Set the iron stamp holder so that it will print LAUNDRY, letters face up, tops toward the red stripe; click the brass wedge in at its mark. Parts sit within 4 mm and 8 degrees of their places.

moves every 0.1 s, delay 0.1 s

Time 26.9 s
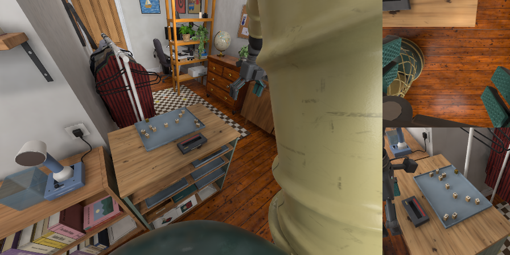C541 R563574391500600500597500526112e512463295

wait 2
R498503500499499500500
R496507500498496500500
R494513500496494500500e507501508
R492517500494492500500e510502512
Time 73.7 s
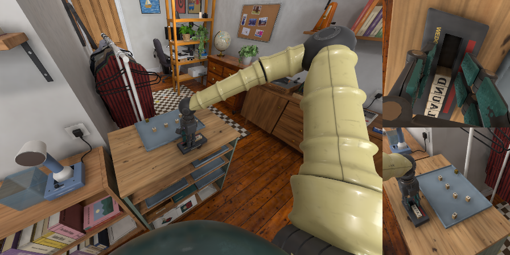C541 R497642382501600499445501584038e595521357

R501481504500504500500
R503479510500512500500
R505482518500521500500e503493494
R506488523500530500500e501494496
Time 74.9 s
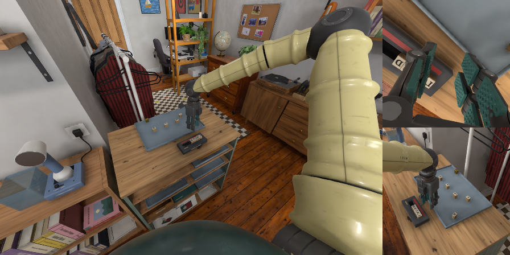C541 R504630409500600499565501576038e590511354

R507499527500541500500e485493501
R507500527500541500500e483494502
R507501527501540500500e482495502
R507501527501540499500e481496503
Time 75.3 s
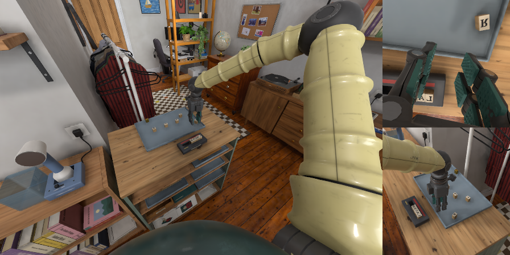C541 R506630419499600499595501532038e585509354

R507502527500541499500
R507503527500541500500
R507506526501538500500e481501505
R507509525501533500500
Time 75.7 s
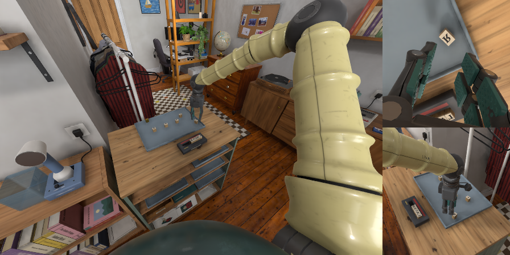C541 R510632432500600500593500464038e575508356

R506512520500524500500
R503514512500515500500
R501511505501507500500
R501504502501502500500
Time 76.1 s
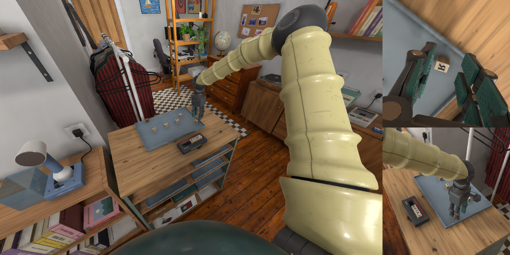C541 R512637439500600500578500437038e570511359

hold
hold
hold
R499506500500501499500
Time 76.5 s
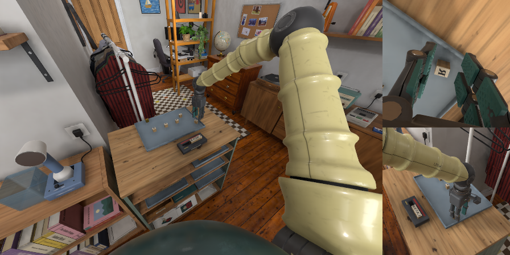C541 R512638440500600500577500436038e570512359

R500512500
R499514500500501500500
R500511500
R500505500
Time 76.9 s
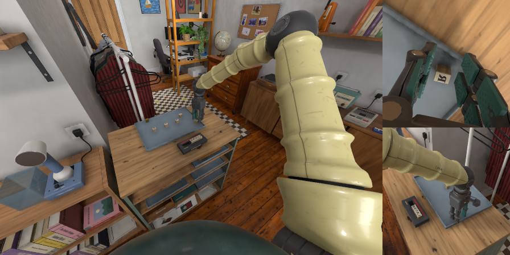C541 R512643440500600500576500435038e568514361

hold
hold
R500500499500500500462
hold
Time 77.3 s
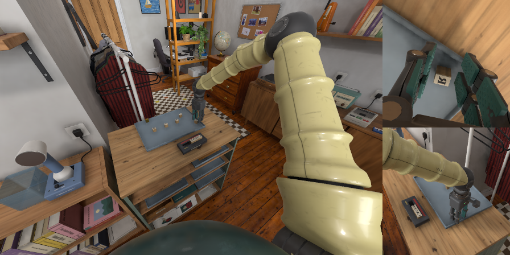C541 R512643440500600500576500435037e568514361

R500500500
hold
hold
hold
R500491499e503497498
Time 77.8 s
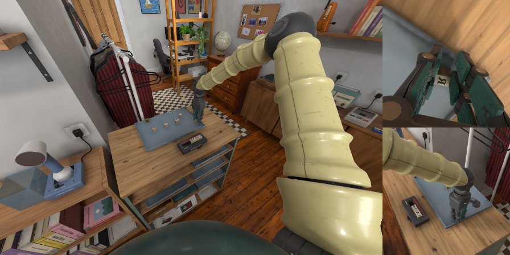C541 R512643440500600500576500435021e568514361

R499481499500499499500e505493495
R498473497500495499500
R497472493500489500500
R495475485500478500500
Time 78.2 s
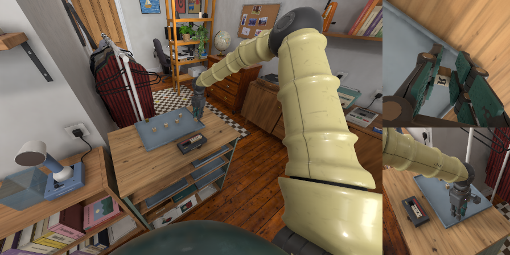C541 R512635439501600500580500439021e571509358

R494481477499469499500
R492488472499462498500e517494493
R490492470499459498500e518498495
R490495470499458498500e517499495
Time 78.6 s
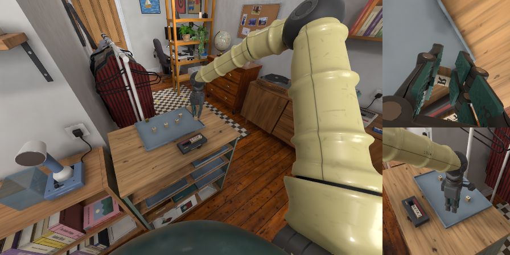C541 R510628431502600501597498476021e576506355

R490496470500458499500e516500495
R490498469500458499500e516501496
R490499469500457498500e514502497
R490500469500457498500e513502498
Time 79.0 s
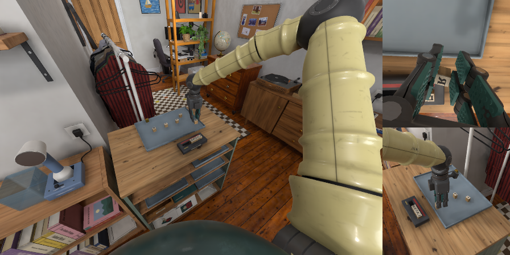C541 R505626418503600502592496538021e583506353

R490501469500458499500e514503498
R490500469500458499500e514504498
R490500469501458499500e514505498
R490501469501458499500e513505498
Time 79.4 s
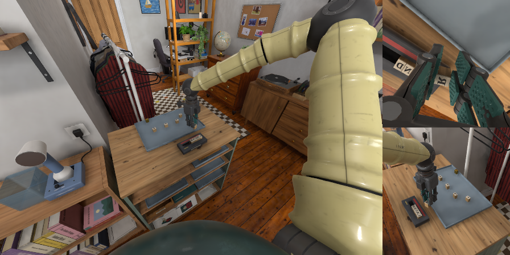C541 R501627403503600506544493590021e590507351

R490501469501458500500e513506499
R489502470501458500500e513508500
R490503470501458500500e512509501
R490506470500463500500e509509502
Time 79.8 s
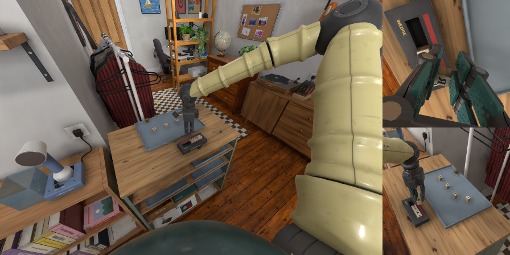C541 R496627390499600509482491598021e596510351

R491509472500470500500e505508503
R493512480500480500500
R496512489500489501500
R498508496
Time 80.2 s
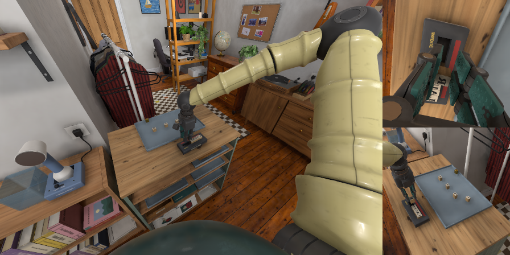C541 R493631380496600509447491584021e596512352

R500503499
hold
hold
R500506500
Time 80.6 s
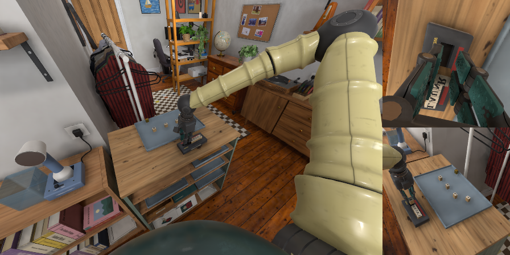C541 R493633379495600508444490583021e596513353

R500512500
R500513501
R500511500
R501507498
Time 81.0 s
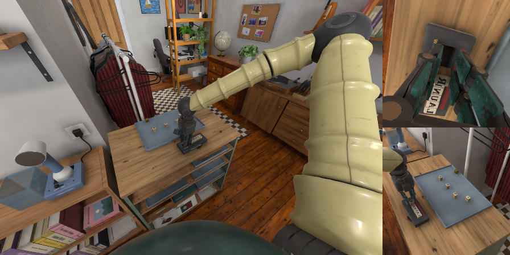C541 R493637379495600508444491583021e595515354

R501503498500500499500
R500503501497500497500
R500505503494501496500
R500505503493501496500e495510508
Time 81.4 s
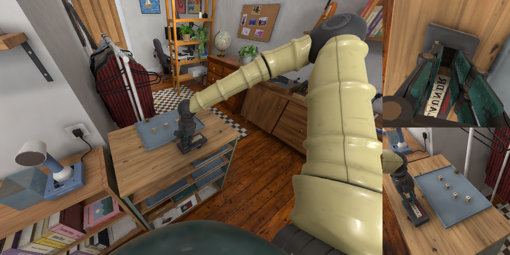C541 R493639380498600505444494583021e592516356

R500503502495500497500
R501503501
R500502500
hold
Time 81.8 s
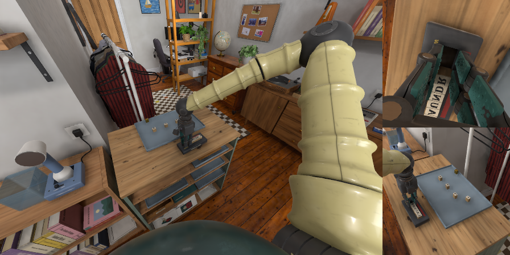C541 R493641380501600499445501583021e591518358

R500501500
hold
hold
R500500500500500500517
hold
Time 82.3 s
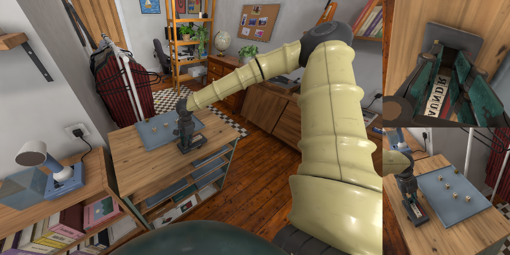C541 R493641380501600499445501583021e591518358

hold
hold
R499495500
R499485500500501500500
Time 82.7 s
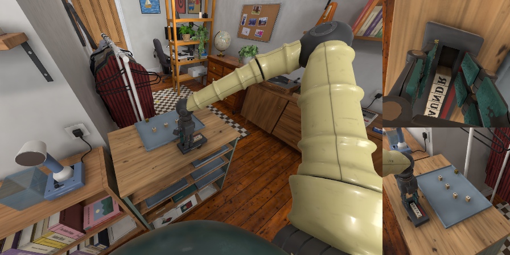C541 R494641380501600499445501583038e591518358

R497476510500505500500
R494471528500511500500e498493497
R489476546500519500500e490497502
R487486560500526500500e478502508
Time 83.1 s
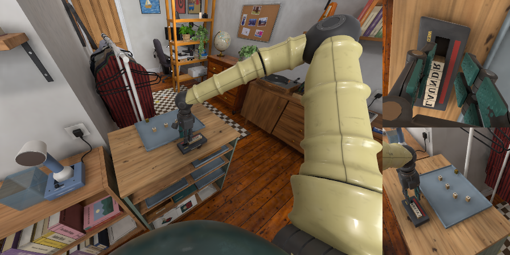C540 R492631389501600499455501589038e590515357

R485494567500531500500e470505512
R485498568501534500500e465509515
R485500568501535500500e463511515
R485501568501535500500e460514515
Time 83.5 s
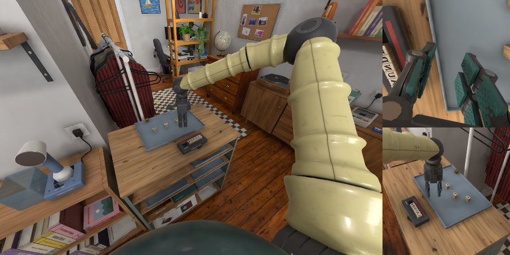C541 R486628417500600499500501600038e576519362

R485502568502535500500e458517515
R485503567502535500500e455522516
R487508561502533500500e457526515
R489515550502529500500
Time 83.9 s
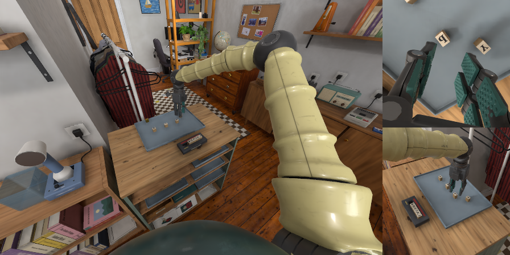C541 R479629445500600499550501587038e558529369

R492519535502523499500
R495519519502514499500
R498514506501507500500
R500507501
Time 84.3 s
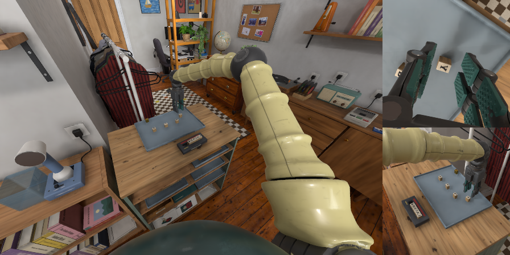C541 R477637458501600499572500569038e548536372

R501502500
R500501500501500500500
hold
R500499499
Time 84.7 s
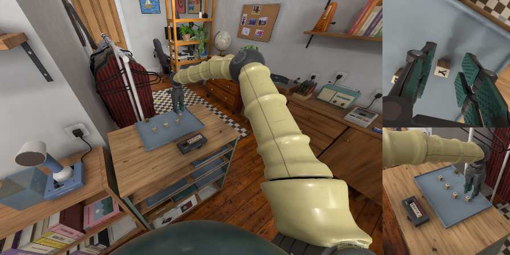C541 R477638458500600500573500568038e548537372

R500503499
R500510500500501500500
R499514500500502500500
R499513500
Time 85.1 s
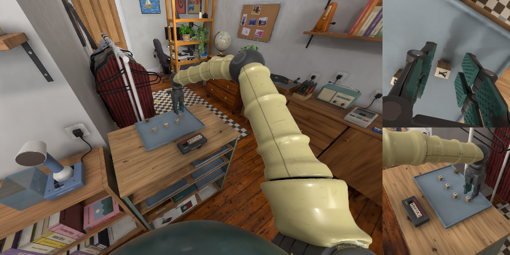C541 R477639458500600500574500568038e548537372

R500508500
hold
hold
R500500499500500500462
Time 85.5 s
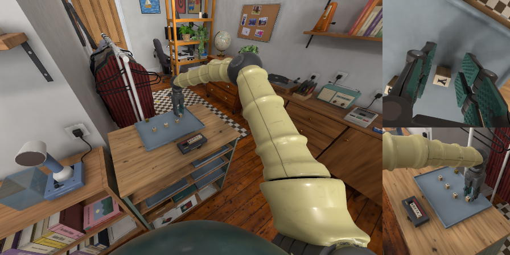C541 R477643458500600500574500567038e547539373

hold
hold
hold
hold
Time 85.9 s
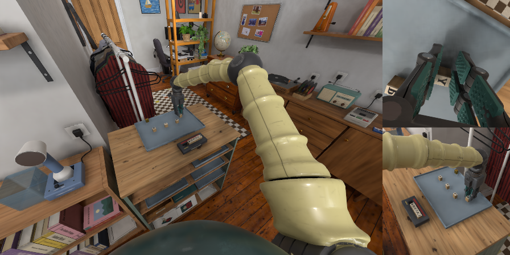C541 R477643458500600500574500567021e547539373

hold
R500491500e503497499
R500481499e505492498
R501468491500496500500e509480494
R502462479500491499500e516470489
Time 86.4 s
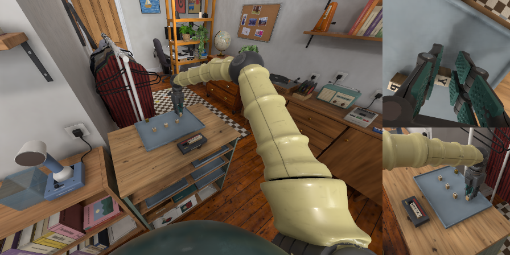C541 R477638458500600500574500567021e550535371

R506468461501484499500e527463485
R508481445501477499500e535463483
R510491438501472499500e538468483
R510497437501469498500e537474483
